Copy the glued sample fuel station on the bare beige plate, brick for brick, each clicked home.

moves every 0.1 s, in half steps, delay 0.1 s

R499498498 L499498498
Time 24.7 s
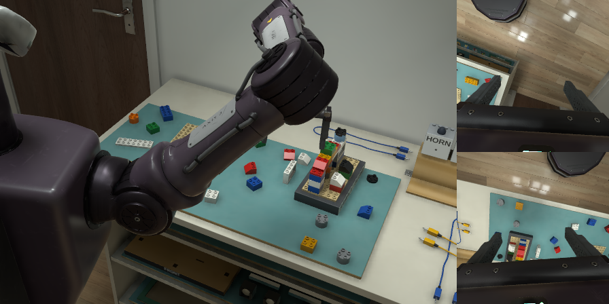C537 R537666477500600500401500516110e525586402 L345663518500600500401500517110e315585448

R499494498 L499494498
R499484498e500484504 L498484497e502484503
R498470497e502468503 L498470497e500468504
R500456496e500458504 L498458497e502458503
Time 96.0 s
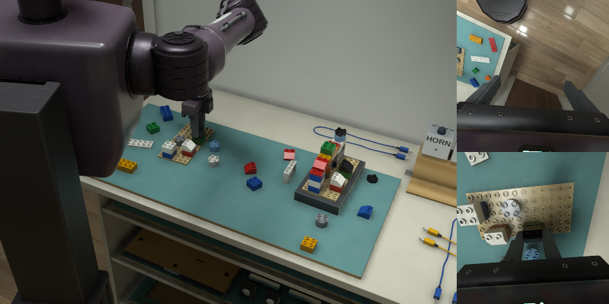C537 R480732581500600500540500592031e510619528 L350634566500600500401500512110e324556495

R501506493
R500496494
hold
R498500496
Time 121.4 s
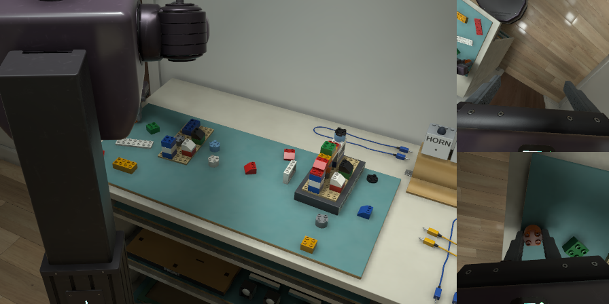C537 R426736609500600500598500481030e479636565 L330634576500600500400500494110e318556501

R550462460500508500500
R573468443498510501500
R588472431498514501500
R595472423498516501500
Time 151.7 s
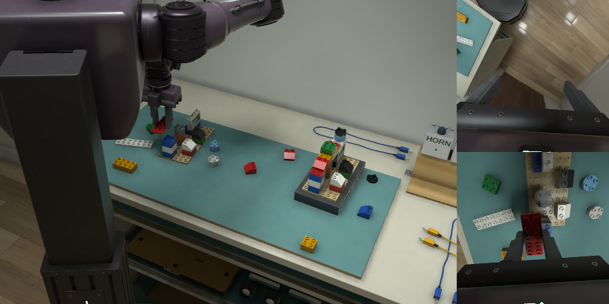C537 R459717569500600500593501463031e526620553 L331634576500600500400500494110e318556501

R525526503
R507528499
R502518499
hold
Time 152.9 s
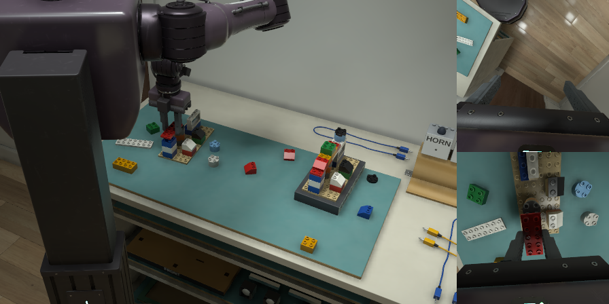C537 R462722569500600500592500461031e527622552 L331634576500600500400500494110e318556501

R507516499501502502500
R504512499
R500504500
R499502498
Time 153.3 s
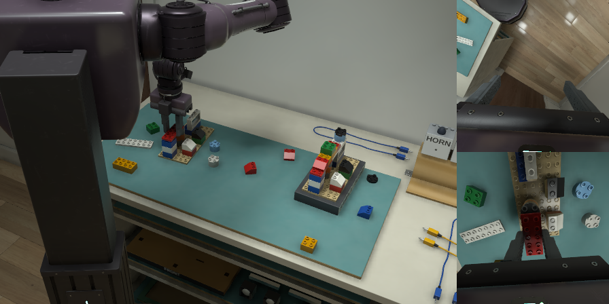C537 R462724569500600500592500461031e527623551 L331634576500600500400500494110e318556501

R499500496
R502500496
R504500499
R504502499
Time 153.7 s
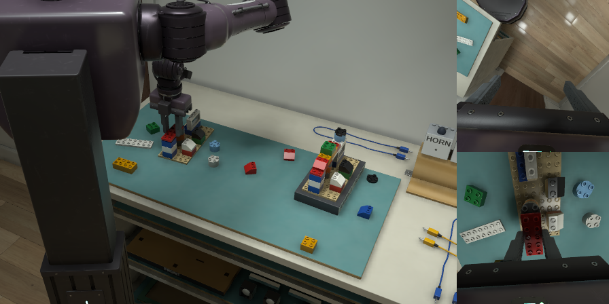C537 R462724569500600500592500461031e527623551 L330634576500600500400500494110e318556501

R502504499
R502510499
R503516497
R503522497
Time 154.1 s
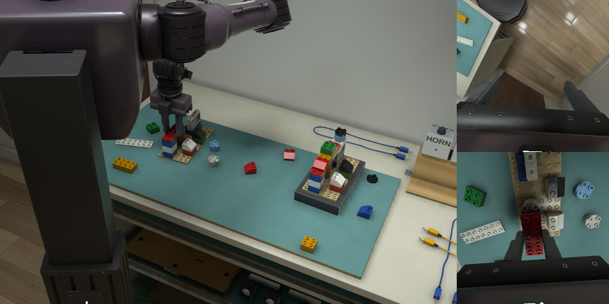C537 R462725569500600500592500461031e527623551 L330634576500600500400500494110e318556501

R503524497
hold
hold
hold
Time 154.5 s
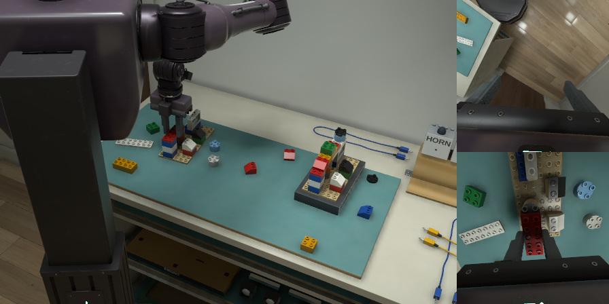C537 R462725569500600500592501461031e527624551 L330634576500600500400500494110e318556501

R503510497499500498510
R502502499499500498512
R500500497
hold
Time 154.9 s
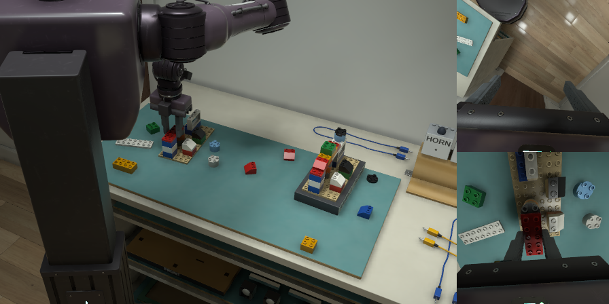C537 R462725570500600500592500461031e527624552 L330634576500600500400500494110e318556501

hold
R500496497
R500480497e500486503
R499464498e503478503
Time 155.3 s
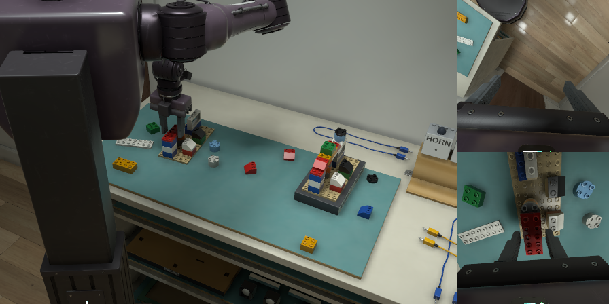C537 R462724569500600500592500461043e527623552 L331634576500600500400500494110e318556501

R488464502500510500500
R477474506500520500500
R469486507500530500500
R468496508500540500500
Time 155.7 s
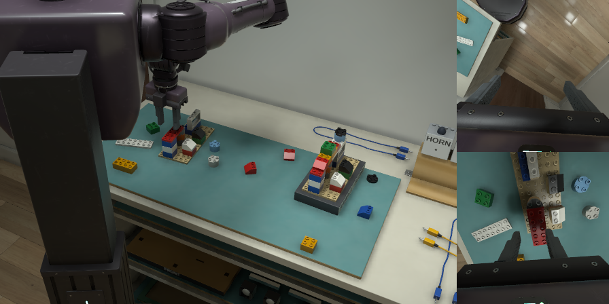C537 R458718571500600500586500448043e524621554 L331634576500600500400500494110e318556501

R466504509500548500500
R464508509500552500500
R456512510500560500500
R452518511500566500500
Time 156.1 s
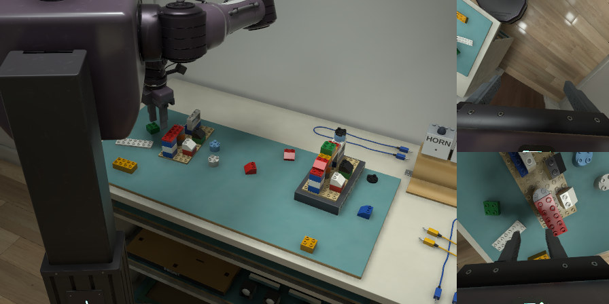C537 R449720573500600500558500419043e517625558 L331634576500600500400500494110e318556501

R450520512502566499500e445512524
R453522512502566499500e445502524
R458522511501562502500e456510515
R462524508501554502500
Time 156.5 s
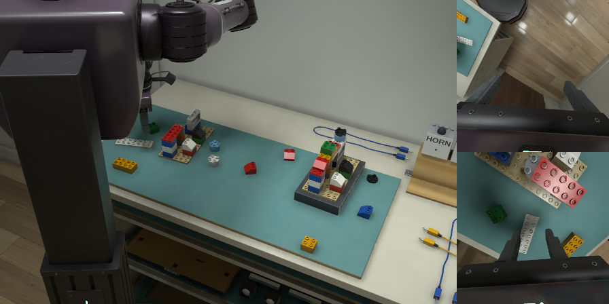C537 R440724576500600500518500402043e508627562 L330634576500600500400500494110e318556501

R468522508500546500500
R472524507500540500500
R479530506501524502500
R487534503
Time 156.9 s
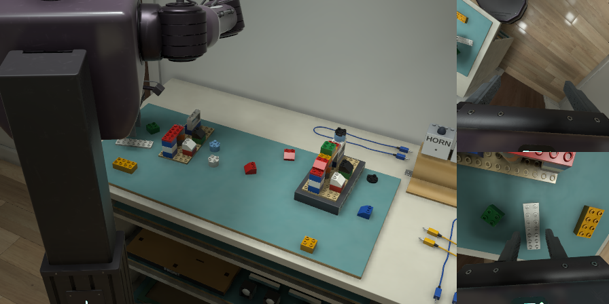C537 R432730578500600500485500401043e500632563 L330634576500600500400500494110e318556501

R496522501
R502508499502500499500
hold
R502498496500500500500
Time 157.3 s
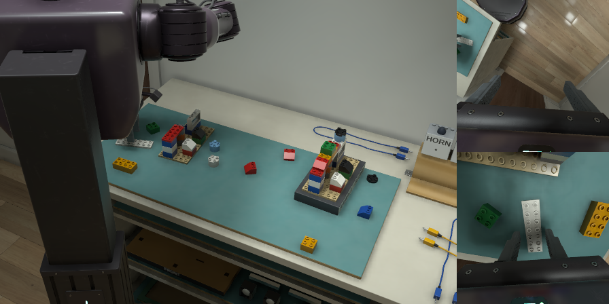C537 R431734579500600500484500401043e497635563 L330634576500600500400500494110e318556501

R500500497
R502510499
R502520499
R502526499
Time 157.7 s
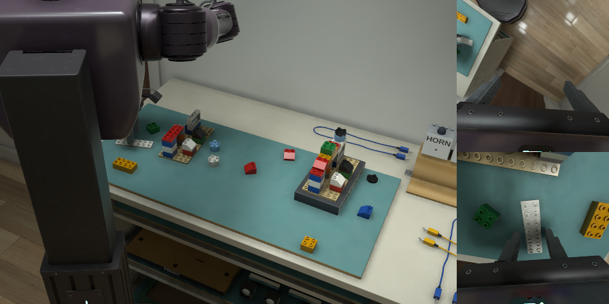C537 R431736579500600500484500401043e497637563 L330634576500600500400500494110e318556501

R502526499
R502520499
R502512499500500500460
R503506497500500500460
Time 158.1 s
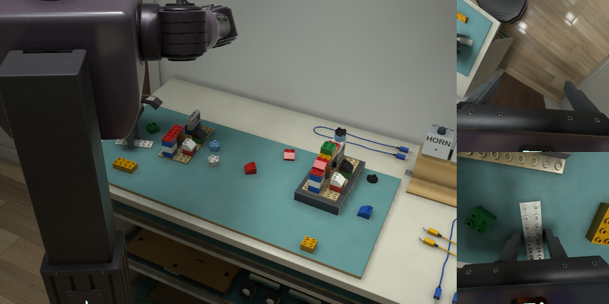C537 R431741579500600500484500401043e495639562 L330634576500600500400500494110e318556501

R503500497501500502460
hold
hold
R502500499500500500469
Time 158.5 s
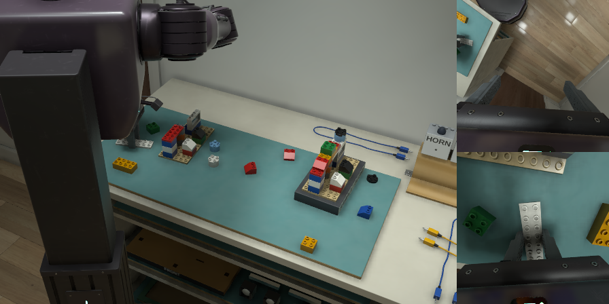C537 R431741579500600500484500401031e496639562 L330634576500600500400500494110e318556501

R502496499
R504480499
R510464500500498500500
R524456504500486500500
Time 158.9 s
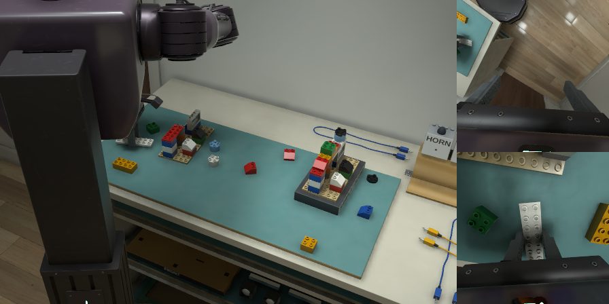C537 R432737579500600500484500401031e498637562 L330634576500600500400500494110e318556501

R536454509500472500500
R548458515500458500500e538456502
R557460516500446500500e541450500
R564460518498436501500
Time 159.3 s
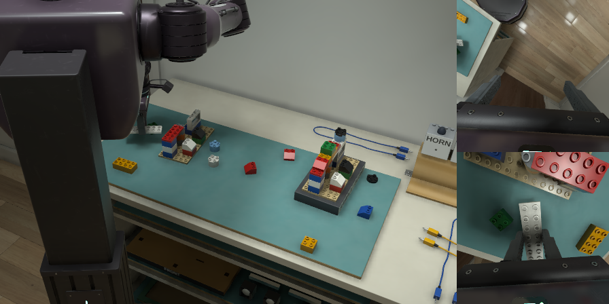C537 R442728582500600501515501401031e506628562 L330634576500600500400500494110e318556501

R566460518498432501500
R568462520500430500500
R568464520502430499500
R564468518500434500500
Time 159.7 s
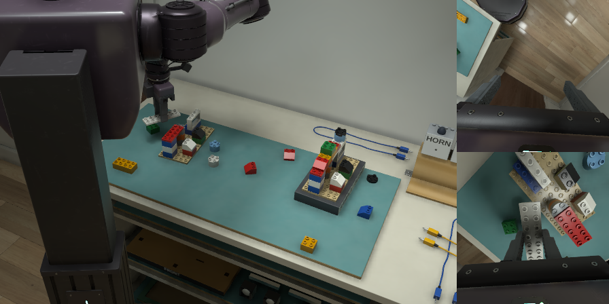C537 R456720587500600500562501422031e517619559 L330634576500600500400500494110e318556501

R558474517500440500500
R550482514499448498500
R543490511500456500500
R537502511500468500500
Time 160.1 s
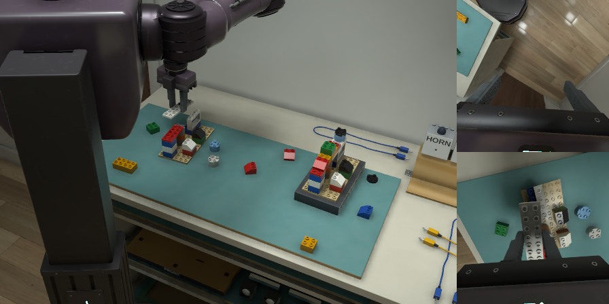C537 R467716590500600500588500453031e524614555 L331634576500600500400500494110e318556501

R533512509502480499500e504494499
R519522505502490499500
R507526499
R500518497
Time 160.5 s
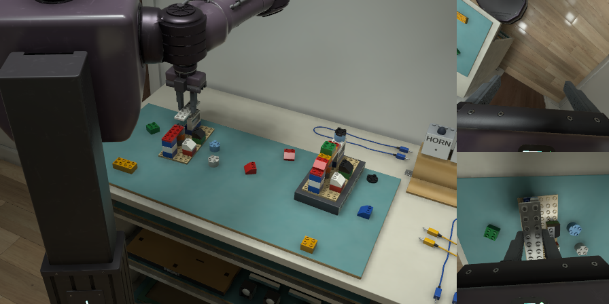C537 R472720592500600500592500462031e525614554 L331634576500600500400500494110e319557501

hold
hold
hold
R503510497e491498505 Le496490511
R503520497
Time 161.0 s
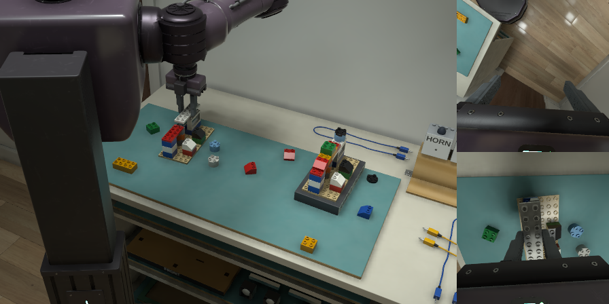C537 R472721591500600500592500461031e524614555 L331634576500600500400500494110e318556501

R499516498
R497508500
R499502498
R502500496
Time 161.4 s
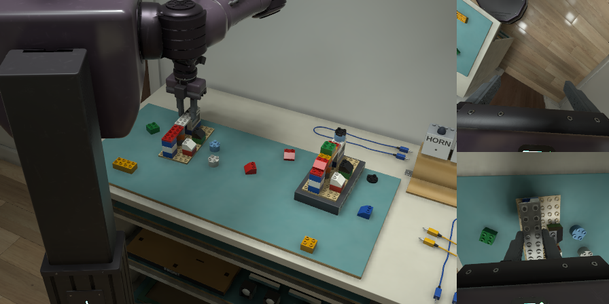C537 R471724591501600500592499461031e523615555 L331634576500600500400500494110e318556501

hold
R500500497
R500502497
R502504496
R502510496
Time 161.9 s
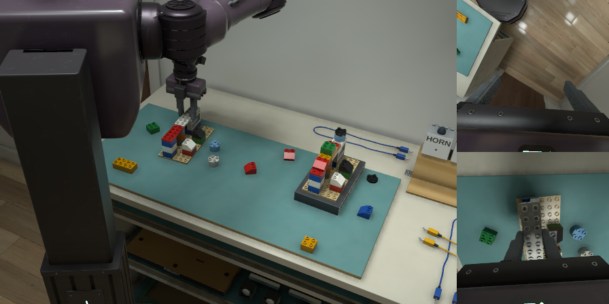C537 R471724591500600500592500461031e523615555 L331634576500600500400500494110e318556501

R502518496
R503522495
R503520495498500501500
hold
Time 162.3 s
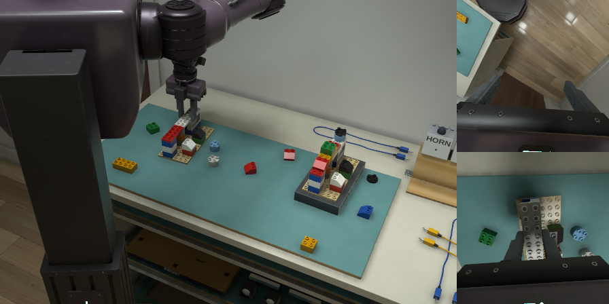C537 R471725591501600501592500461031e523616556 L330634576500600500400500494110e318556501

hold
hold
R502510496498500501510
R502502496498500501512
